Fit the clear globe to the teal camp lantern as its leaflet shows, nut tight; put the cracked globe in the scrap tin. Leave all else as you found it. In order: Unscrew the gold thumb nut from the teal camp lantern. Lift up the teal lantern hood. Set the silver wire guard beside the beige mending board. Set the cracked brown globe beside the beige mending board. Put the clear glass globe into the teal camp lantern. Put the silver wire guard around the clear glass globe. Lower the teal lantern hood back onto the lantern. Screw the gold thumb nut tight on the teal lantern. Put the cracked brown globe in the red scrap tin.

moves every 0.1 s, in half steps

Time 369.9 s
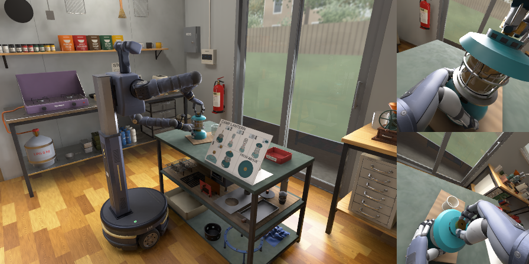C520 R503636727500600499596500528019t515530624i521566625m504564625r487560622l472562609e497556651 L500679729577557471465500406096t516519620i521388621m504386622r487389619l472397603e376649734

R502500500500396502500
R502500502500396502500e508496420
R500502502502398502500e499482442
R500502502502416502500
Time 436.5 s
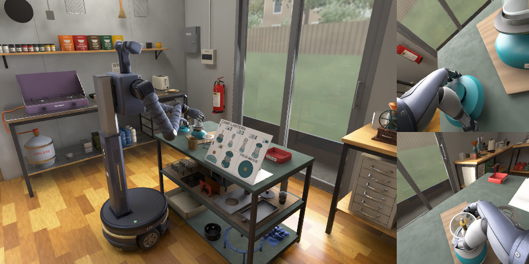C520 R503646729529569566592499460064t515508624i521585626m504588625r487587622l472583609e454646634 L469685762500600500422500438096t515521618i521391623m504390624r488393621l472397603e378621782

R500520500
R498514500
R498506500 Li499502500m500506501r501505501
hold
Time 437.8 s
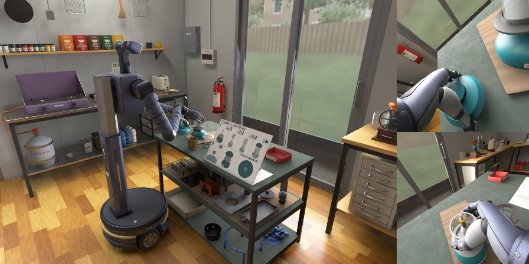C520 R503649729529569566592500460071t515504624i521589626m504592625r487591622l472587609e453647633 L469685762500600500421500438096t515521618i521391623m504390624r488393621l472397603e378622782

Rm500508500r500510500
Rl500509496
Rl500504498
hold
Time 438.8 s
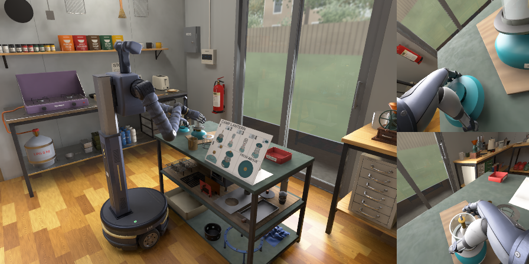C520 R503648728529569566592500460091t515493624i521600626m504600625r487601622l472599605e453646633 L469685762500600500422500438096t515521618i521391623m504390624r488393621l472397603e378622782

R492440484
R490422476498500502500t500496499i500505499m500505500r500505500l500505498e524488510
R501430466490500506500t500495499i500506499m500506500r500506500l500506497e536480511
R517454456480498508500t500495499
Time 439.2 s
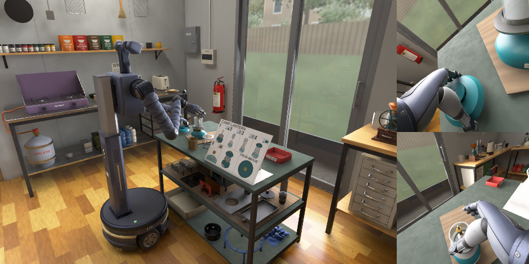C520 R502635724529570565592500460096t515491624i521603625m504602625r487603622l472601604e458644635 L469685762500600500422500438096t515521618i521391623m504390624r488393621l472397603e378621782

R531494441468496513500
R541528427458496517500m500501500
R543542421454496519500
R544546419454496519500e537474461
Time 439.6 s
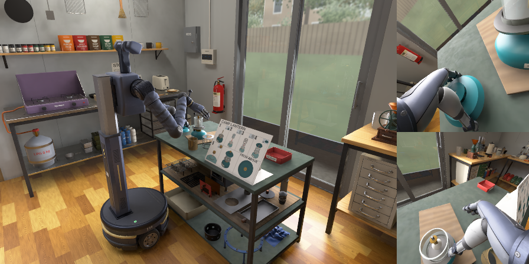C520 R510638707517589541593499463096t515488623i521604625m504606625r487607622l472605602e465639630 L469685762500600500421500438096t515521618i521391623m504390624r488393621l472397603e378621782

R544546419454496517500e537470461
R543546423454496517500e531472467
R539552431458496517500 Li499503500m502506501
R533554441464498515500
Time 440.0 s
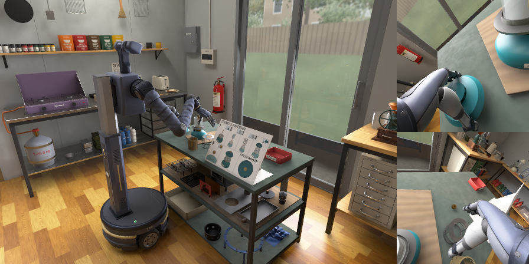C520 R519649689503600509594500466096t515488623i521604625m504606625r487607622l472605602e472634622 L469685762500600500422500438096t515521618i521391623m504390624r488393621l472397603e378621782

R519548464480498508500
R506536486494500502500
R500520496
hold
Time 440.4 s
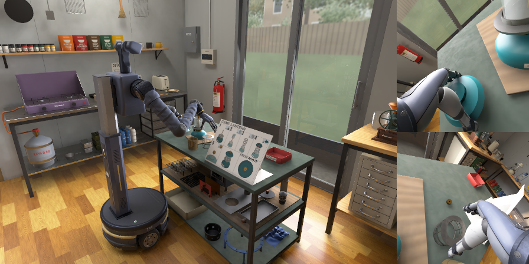C520 R521657684499600500594500466096t515488623i521604625m504606625r487607622l472605602e471634620 L469685762500600500422500438096t515521618i521391623m504390624r488393621l472397603e378621782

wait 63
Lt499493502i499502500m500506501
hold
hold
hold
hold
hold
hold
hold
hold
hold
Lt497493502
hold
hold
hold
hold
hold
hold
hold
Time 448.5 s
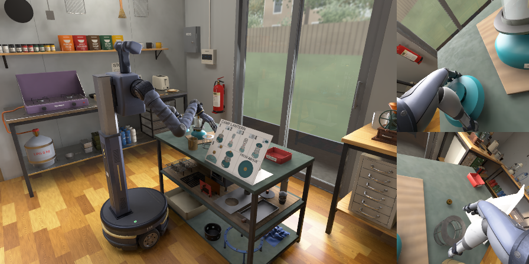C520 R521657684500600500594500466096t515488623i521604625m504606625r487607622l472605602e471634620 L469685762500600500422500438096t515521618i521391623m504390624r488394621l472397603e378621782

R500512500
R500526500
R500542500
R500550500
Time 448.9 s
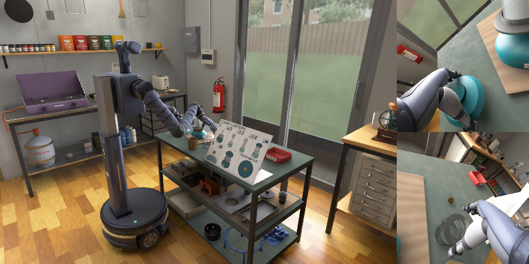C520 R521664684500600500594500466096t515488623i521604625m504606625r487607622l472605602e469635619 L469685762500600500422500438096t515521618i521391623m504390624r488394621l472397603e378621782

R500544500
R500530500
R498516498
Lm502505501
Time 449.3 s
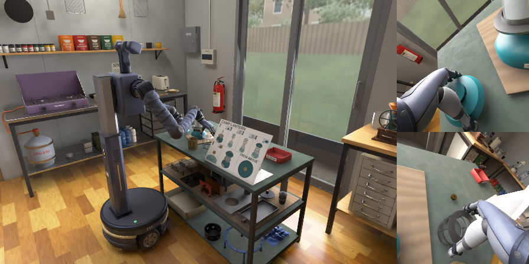C520 R521670684500600500594500466096t515488623i521604625m504606625r487607622l472605602e467637619 L469685762500600500421500438096t515521618i521391623m504390624r488394621l472397603e378621782

R500498500
Rt500509502i500496501m500496500r500496500l500497502
Rt500510502m500495500r500495500
R500500500i500497500l500497502
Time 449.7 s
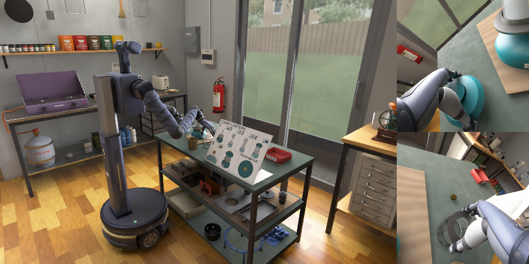C520 R521669684500600500594500466090t515495625i521598627m504602625r487602622l472602604e467637619 L469685762500600500422500438096t515521618i521391623m504390624r488393621l472397603e378621782

Rt500505500i500505499m500495500r500496500l500497502
Rt500499500m500495500r500496500l500496502
Rm500495500r500496500
Rm500495500r500496500
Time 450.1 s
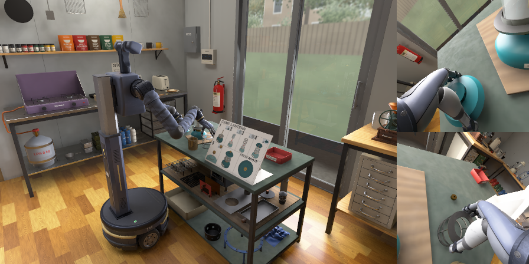C520 R521669684500600500594500466090t515494624i521601626m504597625r487598622l472598606e467637619 L469685762500600500422500438096t515521618i521391623m504390624r488393621l472397603e378621782

Rt500504501i500501500m501500500r500498500l500498501
Rt500510501i500499500m501500500
Rt500514501i500496501m500499500
Rt500511501m499496500
Ri500496501m499492500r500499500
